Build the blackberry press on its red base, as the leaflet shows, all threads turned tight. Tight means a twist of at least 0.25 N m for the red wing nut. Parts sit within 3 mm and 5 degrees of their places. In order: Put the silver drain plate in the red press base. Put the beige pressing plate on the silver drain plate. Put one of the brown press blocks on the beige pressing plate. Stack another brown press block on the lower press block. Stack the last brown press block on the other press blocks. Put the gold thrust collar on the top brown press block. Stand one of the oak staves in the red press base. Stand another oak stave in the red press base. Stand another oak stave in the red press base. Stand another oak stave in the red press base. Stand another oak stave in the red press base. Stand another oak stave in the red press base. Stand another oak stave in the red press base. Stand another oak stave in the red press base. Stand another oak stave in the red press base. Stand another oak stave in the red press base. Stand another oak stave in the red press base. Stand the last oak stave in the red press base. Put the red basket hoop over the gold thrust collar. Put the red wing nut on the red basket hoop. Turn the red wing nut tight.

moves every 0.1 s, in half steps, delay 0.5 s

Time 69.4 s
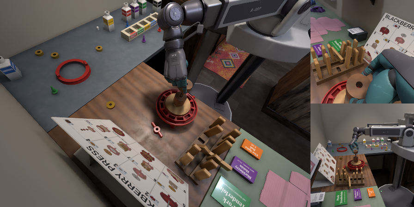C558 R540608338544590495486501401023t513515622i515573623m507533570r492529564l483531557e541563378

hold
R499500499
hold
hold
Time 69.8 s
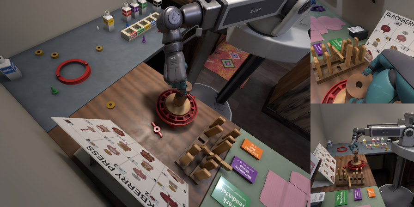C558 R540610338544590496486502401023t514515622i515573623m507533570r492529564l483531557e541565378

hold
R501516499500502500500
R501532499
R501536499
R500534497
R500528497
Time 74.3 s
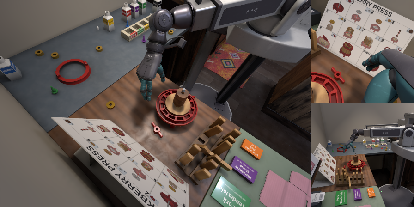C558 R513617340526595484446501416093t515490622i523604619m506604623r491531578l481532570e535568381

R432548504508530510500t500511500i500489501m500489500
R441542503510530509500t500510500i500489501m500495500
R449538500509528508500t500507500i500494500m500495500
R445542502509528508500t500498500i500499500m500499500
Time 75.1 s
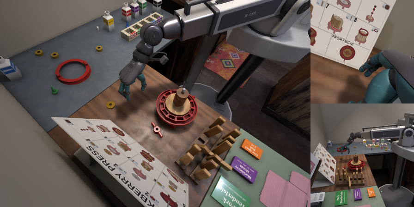C558 R491629341512598486421501438059t515510622i523585623m506584623r491531578l481532570e527576377

R443550500512528505500t500511499i500495500m500495499r500499497l501500498
R456542501509524505500t500501500i501500500m500501500r499500500l500501501
R472532499507518504500i500502500m500502500
R486518498i500503500r500500501
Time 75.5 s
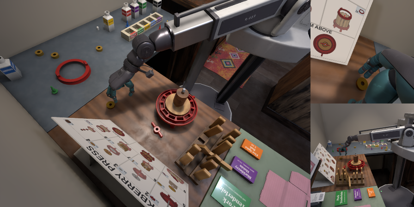C558 R477639342506599491410501456053t515512622i523581623m506580622r491531577l482532570e520585371

Rl501500501
hold
hold
R500510500t500502500i500499500m500499500
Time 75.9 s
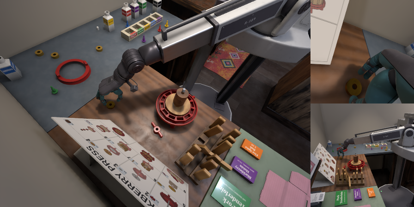C558 R466649343502600497403501474045t515518622i523578623m506578622r491531577l482532569e512594364

R500522500501502501500t500505500i500496500m500496500
R499524499
R500520497i500496500m500496500
Ri500495500m500496500
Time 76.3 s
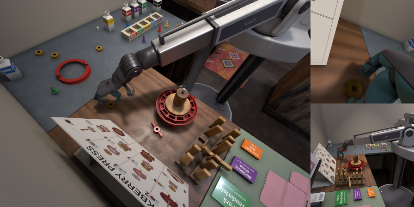C558 R463652343501600499402501480052t515514622i524581623m506581623r491531578l482532571e511596362

R501502499i500494500m500496500
Rt500501500i500494500m500496500
Rt500503500i500494500m500496500
R499502499t500504500i500494500m500496500
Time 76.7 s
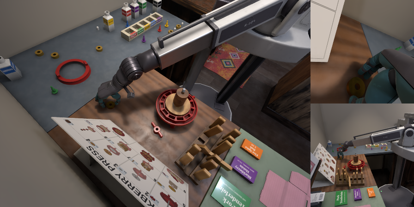C558 R463656343500600500402500480044t515518622i524578623m506577623r491531578l482532571e511599362

Rt500501500i500499500m500496500
Rt499500500m500496501
Rm500496501
Rt500503500i500496500m501500500
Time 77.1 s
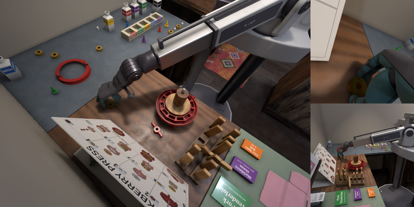C558 R463657343500600500402500480038t515519622i524571623m506573623r491531578l482532571e511600362

Rt501510498i499493499m500498498r500500498l501500499
Rt501518496i499490498m500494497r500499496l501499496
Rt502521495i499489498m500492497l502499496
Rr500499496l502499496
Rt502521495i499489498m500492498r500499496l502500496
Rr500499496l501499496
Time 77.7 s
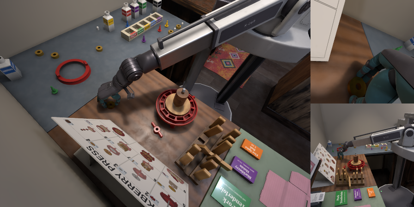C558 R463657343500600500402500480035t515518622i524570623m506568624r491531578l482532571e511600362

R501500499r500499496l501499496
R507484498500504500500r500499496l501499496
R515466498500510500500
R537450495501520501500m499492497r500499496l500500498
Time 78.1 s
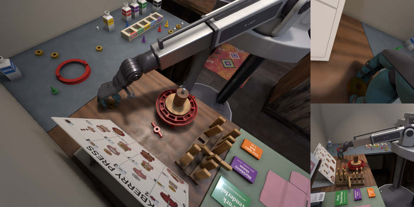C558 R463657343500600500402500480032t515520622i524568623m507567622r492530575l483531566e511600362

R561442495501530501500
R575440495500534500500t503520495r500499496l500501499
R580442494501536499500
R582444493501536499500
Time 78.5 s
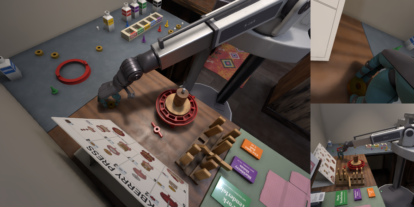C558 R464656343501600500402501482032t515520622i525568623m507567623r492529571l484530561e512599362

R585442493500538500500t503520494i498488497r500500497l500501499
R586442494501538499500
R586442494501538499500
R583444494501536499500
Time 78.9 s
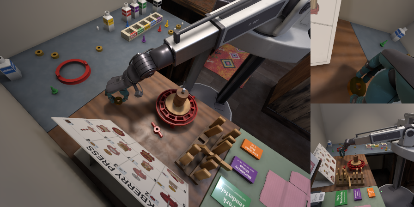C558 R475644343500600500400500502032t515521622i524568623m506567623r492528568l483530558e524588358

R585444493500536497500
R585444493500538497500
R585444493501538499500
R585444493501536499500
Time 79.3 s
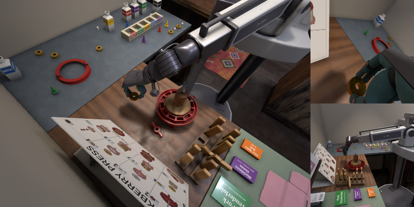C558 R494631342500600500405500530032t516521622i524568623m506567623r492528565l483531557e541577351

R585446493501536499500
R585452493500536497500
R582462493500534497500
R562490494501528499500
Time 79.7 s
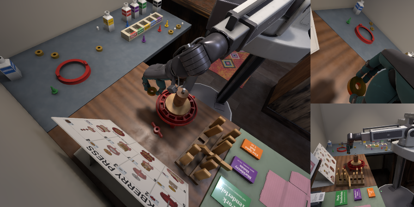C558 R512619341500600499417500555032t516521622i524568623m506567623r492528565l483531556e555567346

R539514495501520499500
R520516496500510497500
R505508497
hold
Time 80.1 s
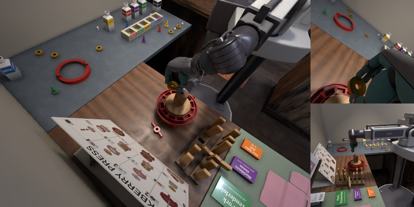C558 R531607340499600499435500576032t516521622i524568623m506567623r492528565l483531556e568557340

R499500499501500499500
hold
hold
R500504497
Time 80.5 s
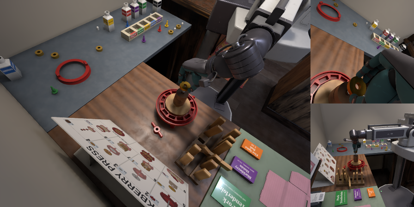C558 R541607340499600500447500585032t516521622i524568623m506567623r492528565l483531556e574558338

R500510497501500499500
R499512499503500497500
R499510499
R499510499
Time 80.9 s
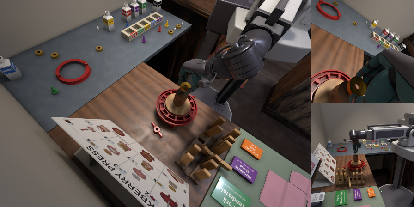C558 R541608340500600500447500585032t516521622i524568623m506567623r492528565l483531556e573558337

R499510499
R499510499
R499510499
R500510497
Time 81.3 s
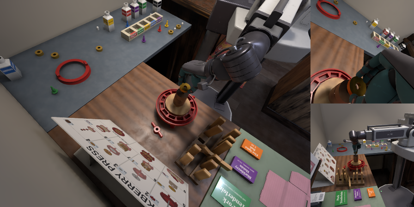C558 R541609340501600501447500585032t516521622i524568623m506567623r492528565l483531556e573559337

R501508499
R500508500
R499510499
R499510499
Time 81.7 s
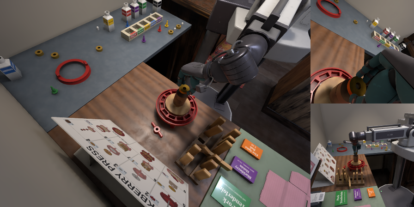C558 R541612340502600501447500585032t516521622i524568623m506567623r492528565l483531556e573561337

R499510499t501520495r500501498
R499510499
hold
hold
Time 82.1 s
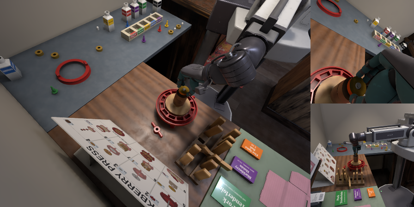C558 R541614340502600501447500585032t516521622i524568623m506567623r492528565l483531556e573563337

hold
hold
hold
R499500499
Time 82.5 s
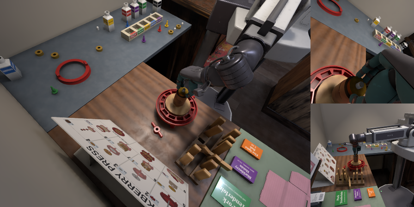C558 R541616340502600501447500585032t515521622i524568623m506567623r492528564l483531556e573565337

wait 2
R499502499501500501500t501512498i499493499m500495499
Rt500502500i500499500m500499500r500500499
Rt500499500i500501500m500501500r500499500
Rr499500500
Rt500499500i500501500m500501500r500501500
R499496499i500501500m500501500r500501500
R499480499500496500500t500496500i500504500m500504500
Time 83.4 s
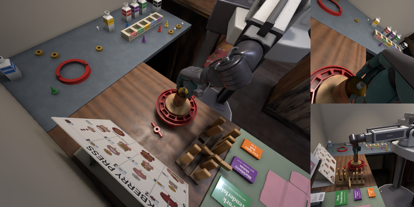C558 R541616340501600502447499585032t515520622i524568623m506567623r492529564l483531556e573565337

R498464496500490500500t500494500i500509500m500510500r500500504l499501504
R498462490500478500500t500494500i499510500m500511500r499501507l500500508
R498468482500470500500t500497500r499501505l500500510
R494478473500466500500t500500499r499502507l500500506
R493488466500464500500t500502500r500501506l500500505
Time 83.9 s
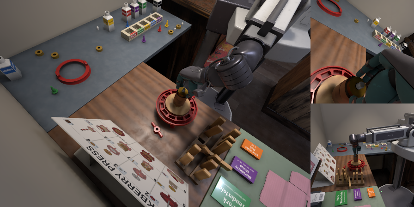C558 R541615340501600502447499585037t515518622i524570623m506569623r492529564l483531557e573565337

R494496462500462500500l500500504
R495502461499464501500t500501500r500501503l500501504
R494508462497464500500
R492510464499464499500l500501502
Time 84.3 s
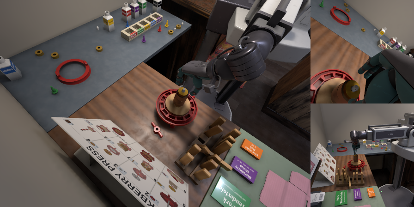C558 R540608337501600502433499574053t515512622i524580623m506580623r492530572l482531564e575559338

R492512461500464500500
R494514459499464501500
R494514462497464500500
R492512464497464500500
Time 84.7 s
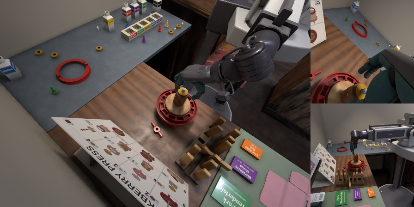C558 R539607329500600502415499553051t515514622i523581623m506581623r492531577l482532569e578557337

R492512464499464499500
R494512465500466500500
R496510472499474501500
R496506480497482500500
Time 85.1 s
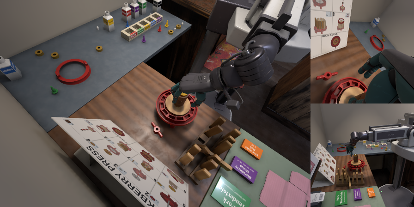C558 R538610321500600501404500527051t515514622i523581623m506581623r492532578l482532570e579559336

R497502492499490499500
R497502497
hold
hold
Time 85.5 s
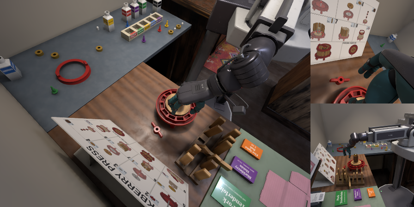C558 R536612313500600501400500501051t515514622i523581623m506581623r492532578l482532570e578561336

hold
B496504500
B489511500
B481519500
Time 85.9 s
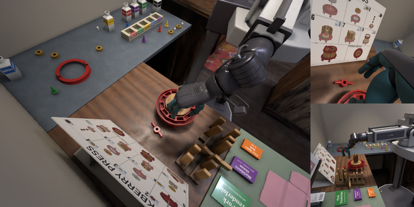C558 R536613311500600500400500495051t515514622i523581623m506581623r492532578l482532570e578562336

B474525500
B468530500
R503498500 B465534500
B463537501
B462537501
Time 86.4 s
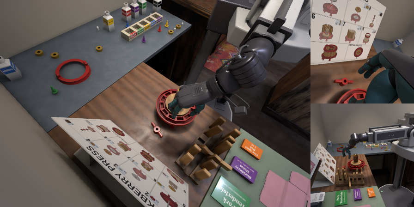C558 R538613312500600501400500495051t515514622i523581623m506581623r492532578l482532570e580562338

B463536500
B466533500
B471528500
B476523500
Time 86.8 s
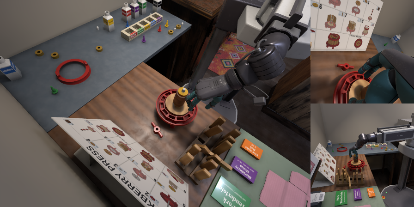C558 R555613321500600500400500495051t515514622i523581623m506581623r492532578l482532570e597562346

B484516500
B492508500
hold
hold
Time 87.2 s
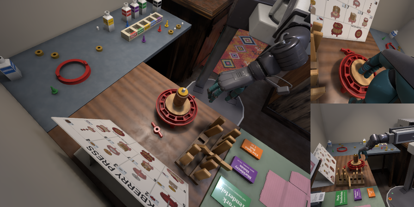C558 R576613331500600500400500495051t515514622i523581623m506581623r492532578l482532570e617562356

hold
hold
R500490492500490500500t500501500i500502500m500498500
R495486482500480500500t500505500i500498500m500494500
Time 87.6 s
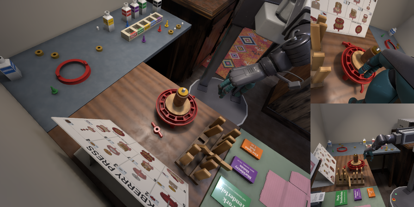C558 R585613335500600500400500495051t515514622i523581623m506581623r492532578l482532570e626562360

R493498472500472500500t500508500i500494500m500491500
R492510464500466500500t500510500i500492500m500495500
R492516464499464499500i500493500m500495500
R494520465499464499500t500505500i500493500m500496500
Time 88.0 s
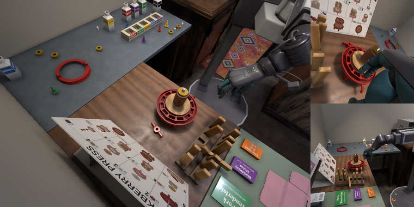C558 R585613335500600500400500495051t515514622i523581623m506581623r492532578l482532570e626562360

R492522464500464500500t500499499i500493499m500495499
R492526461500462500500t500499500i500497500m500499500
R492526464499462499500t500499500i500498500m501500500
R493524469497466500500t501507499i500497500m500497500r500499498l501500499
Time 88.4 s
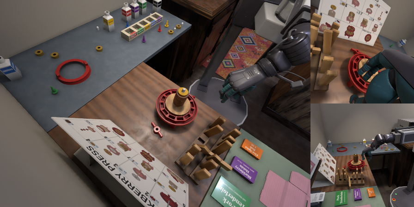C558 R584612330500600501403500474038t515521622i523576623m506573623r492532578l482532570e624562360

R495524479499472499500t500501500i500501500m500499500r500499500l500500501
R498520487499480499500t500501500i500501500
R498510493500490500500m500502500
hold
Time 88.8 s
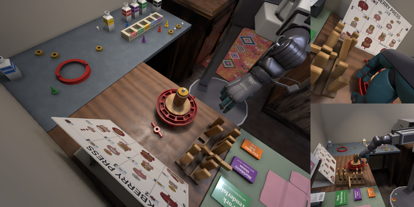C558 R583617322500600501414501448029t515524621i523568623m506569622r492532578l482532570e619565358

hold
hold
R500518497t500503500i500495500m500497500
R500534497t500504500i500494499m500496500
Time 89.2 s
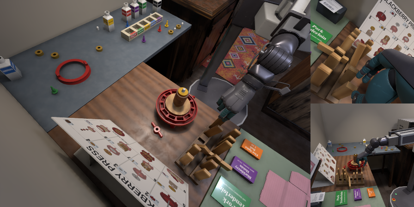C558 R582622317501600500427501432025t515527621i523568623m506568623r492531578l482532570e614570357

R500538497499500499500t500504500i500493499m500496500
R498530496t500504500i500494499m500496500
R500518497t500503500i500498500m500496500
Rt500503500i500499500m500496500
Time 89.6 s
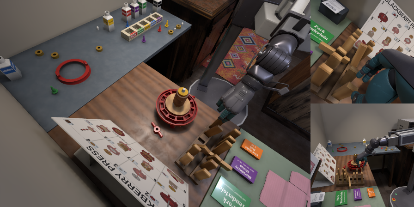C558 R581623316500600500428500430028t515526622i524569623m506569623r492531578l481532571e614570357

Rt500503500i500499500m500496500
R499500499t500504500m500496500
Rt500504500m500496500
Rt499499500i500496499
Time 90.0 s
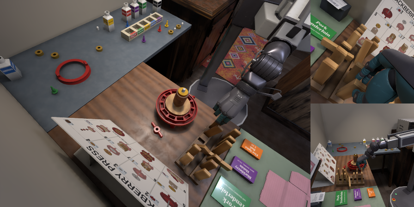C558 R582630316501600500428500430016t515531622i524561622m506564623r492531578l481532571e614576357

Ri500495499m500501500
Rt500506498i500498500m500497499r500500499l501500500
Rt502517494i499497499m500494497r500499497l501500497
Rt503524490i498493498m499489495r500499496l502499496
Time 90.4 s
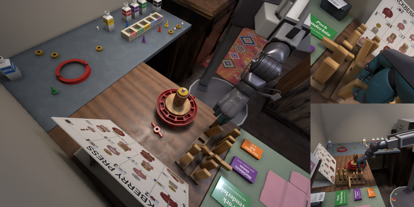C558 R582630316501600500428500430011t516534622i524560622m506560623r492531578l481532571e614576357

Rt503523490i498490497m499488494r500499496
Ri498489497r500499496l502500496
Rt502521491r500499496l502500496
Rr500499496l501499496
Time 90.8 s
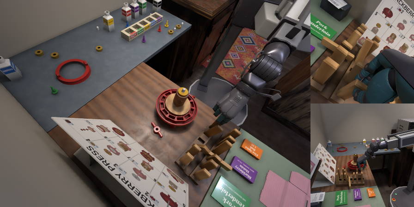C558 R582630316501600500428500430010t515533622i524558622m506559623r492531578l482532570e614576357

Rr500499496l501499496
Rr500499496l501499501
hold
hold
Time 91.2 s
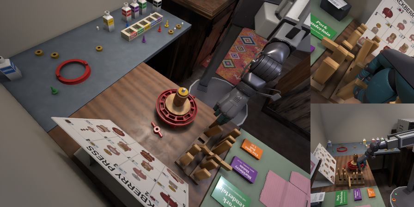C558 R582630316501600499428500430007t515536621i524559622m506558623r492530574l483531566e614576357

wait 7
R500476500
R499450501500504500500
R491440510500516500500
R484440518500528500500
R479446529500534500500
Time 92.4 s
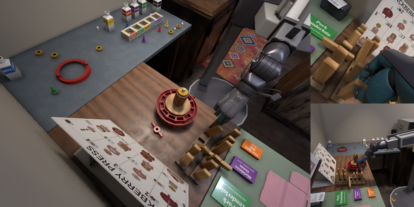C558 R582630316501600500428500430007t515536622i523558622m506558623r492528571l484530562e614576357

R478448539500536500500
R478452548501536501500
R479456551503538500500
R477458552501538499500
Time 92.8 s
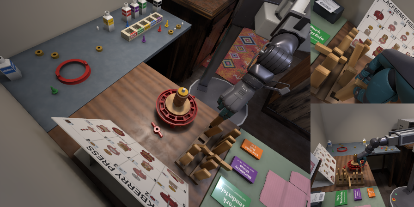C558 R580620318501600499423500436007t515536622i523558622m506558622r492528571l484530562e614569357

R473458554500538500500
R467460554501536501500
R463460550503536500500
R467468537503536500500
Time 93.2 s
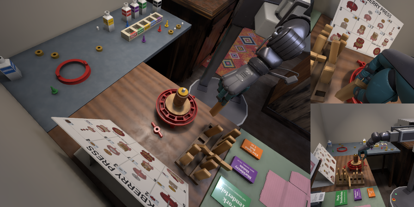C558 R576610325501600499410500456007t515536622i523558622m506558622r492528571l484530562e615560360

R469476526500536500500
R453472525500536500500
R434466529503534500500
R426472525503536500500
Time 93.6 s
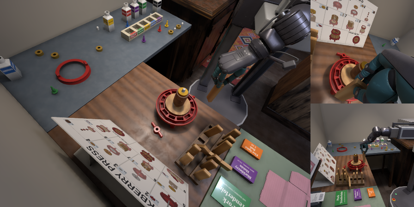C558 R570599339501600499401500487007t515536622i523558622m506558622r492528571l484530562e614552365

R429480519501538501500
R431492514500536500500
R431502511500536500500
R435516509501536501500
